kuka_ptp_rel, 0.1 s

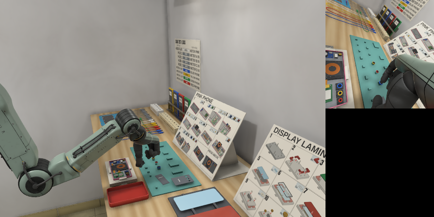R joints -19 9 112 26 -91 -37, 509 263 70, 1 3 -100, 43 90 3, 20, tips 22 29 129, 22 84 130, 8 52 90, -13 48 80. Torso joints 635. Camera 619 -724 603, -3 96 -29, 100 1 -5

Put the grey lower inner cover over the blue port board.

PTP_REL {A1 0.08, A2 -0.05, A3 -0.18, A4 -1.76, A5 1.30, A6 2.26}
GRIP(19.7)
SET_thumb({thumb_x 0.0, thumb_y 3.2, thumb_z -2.1})
SET_index({index_x -0.1, index_y -1.7, index_z -1.0})
SET_middle({middle_x 0.0, middle_y 0.0, middle_z -2.0})
SET_ring({ring_x 0.0, ring_y 0.0, ring_z -2.9})
